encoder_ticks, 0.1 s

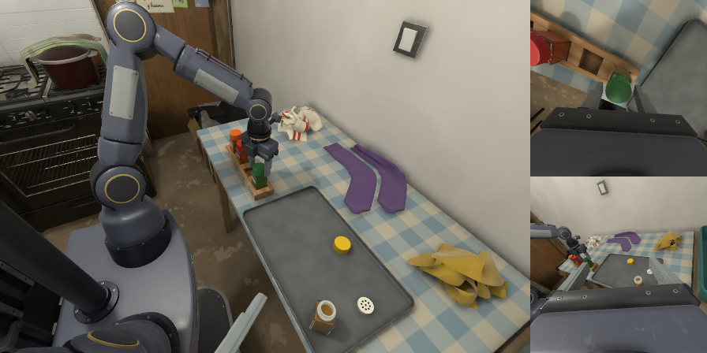R joints 32 -27 -13 125 57 75 86, 319 -265 1166, 71 64 -28, 60 -76 -24, 110. L joints 20 23 24 105 -35 59 -129, 436 253 924, 0 0 -100, 50 -87 0, 56. Torso joints 481. Base. Camera 264 -300 1453, 23 67 -70, 95 -32 1
2408,1743,1904,3467,2692,2904,3027,110,2276,2315,2316,3243,1654,2721,584,56,481,0,0,2048

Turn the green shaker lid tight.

2408,1744,1904,3467,2692,2904,3026,110,2276,2315,2316,3243,1652,2721,582,58,481,0,0,2048
